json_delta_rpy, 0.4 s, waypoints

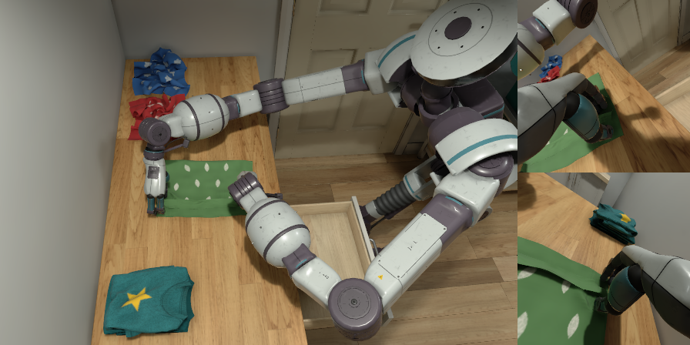R 900 -105 823, 0 0 -100, 29 96 0, 42, tips 21 27 153, 30 89 155, 6 90 155. L 609 -64 823, 0 0 -100, 12 99 0, 42, tips 22 -27 153, 30 -90 155, 6 -89 154. Base. Camera 801 720 2019, -17 -59 -79, -98 20 5

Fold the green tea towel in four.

{"right": {"position": {"x": 0.5, "y": 1.2, "z": -1.7}, "thumb": {"thumb_x": -0.2, "thumb_y": 0.2, "thumb_z": 0.0}, "index": {"index_x": 0.1, "index_y": 0.4, "index_z": 0.1}, "middle": {"middle_x": 0.0, "middle_y": 0.6, "middle_z": 0.1}}, "left": {"position": {"x": 0.7, "y": 1.6, "z": -1.0}, "thumb": {"thumb_x": 0.0, "thumb_y": -0.2, "thumb_z": 0.0}, "index": {"index_x": -0.1, "index_y": -0.2, "index_z": -0.1}, "middle": {"middle_x": 0.0, "middle_y": -0.1, "middle_z": 0.1}}}
